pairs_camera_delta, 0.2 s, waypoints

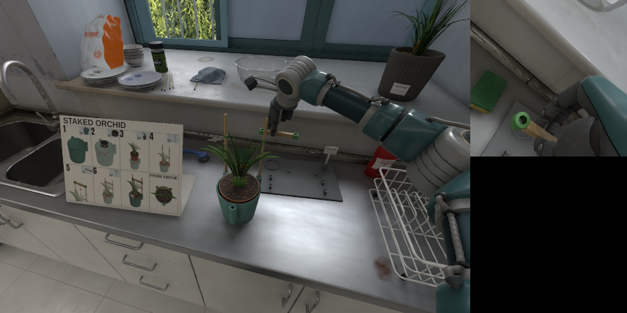R 123 -86 666, -6 80 59, 10 -59 80, 7, tips 15 34 124, 24 57 126, 7 56 125, -10 43 55, -22 42 51. Base. Head -5 40. Camera 591, 0 -76 -64

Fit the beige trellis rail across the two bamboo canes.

position x=-28 y=-24 z=-39 rotation rx=-0.6 ry=+1.1 rz=+0.3 grip=-7 thumb thumb_x=+0 thumb_y=+15 thumb_z=-5 index index_x=-1 index_y=-6 index_z=-2 middle middle_x=-1 middle_y=-9 middle_z=-5 ring ring_x=+0 ring_y=-1 ring_z=+0 little little_x=+1 little_y=-1 little_z=+1 | base forward=+0 left=+0 turn_left=+0.0 | head pan=-0.1 tilt=+0.0
